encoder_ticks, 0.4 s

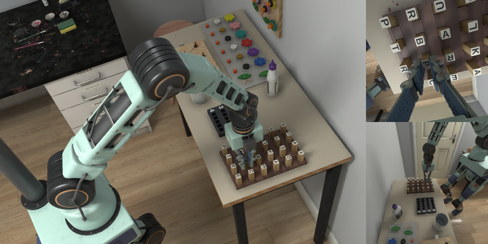R joints 21 43 19 110 -25 32 -59, 487 -46 56, -1 0 -100, 96 -27 -1, 13. Torso joints 315. Base. Camera 95 -621 1126, 23 60 -76, 83 -54 -17
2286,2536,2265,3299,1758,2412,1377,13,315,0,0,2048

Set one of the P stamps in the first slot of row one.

2301,2492,2290,3299,1781,2457,1362,8,315,0,0,2048
